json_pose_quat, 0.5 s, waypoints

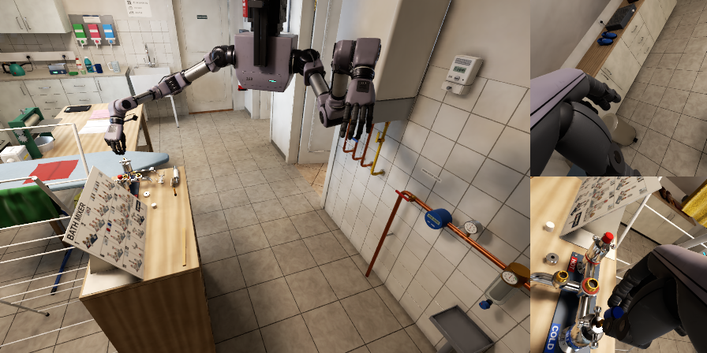R 454 -638 186, 0 0 -100, 97 26 0, 13, tips 16 31 125, 21 58 125, 5 59 126, -12 43 56, -28 40 51. L 592 425 530, 0 0 -100, -100 0 0, 96, tips 15 12 123, 26 -105 124, 5 -106 125, -16 -106 122, -40 -102 103. Base. Camera 1357 371 831, -80 -21 -57, -27 96 3
{"right": {"position": [0.454, -0.638, 0.186], "rotation": [0.001, -0.608, -0.794, -0.002], "gripper": 0.013, "thumb": [0.016, 0.031, 0.125], "index": [0.021, 0.058, 0.125], "middle": [0.005, 0.059, 0.126], "ring": [-0.012, 0.043, 0.056], "little": [-0.028, 0.040, 0.051]}, "left": {"position": [0.592, 0.425, 0.530], "rotation": [0.000, 0.707, -0.707, 0.000], "gripper": 0.096, "thumb": [0.015, 0.012, 0.123], "index": [0.026, -0.105, 0.124], "middle": [0.005, -0.106, 0.125], "ring": [-0.016, -0.106, 0.122], "little": [-0.040, -0.102, 0.103]}, "base": [0.000, 0.000, 0.000]}

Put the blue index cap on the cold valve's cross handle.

{"right": {"position": [0.454, -0.639, 0.172], "rotation": [-0.032, -0.607, -0.794, 0.009], "gripper": 0.000, "thumb": [0.015, 0.040, 0.122], "index": [0.021, 0.055, 0.124], "middle": [0.005, 0.053, 0.123], "ring": [-0.012, 0.042, 0.056], "little": [-0.027, 0.039, 0.051]}, "left": {"position": [0.593, 0.425, 0.530]}}
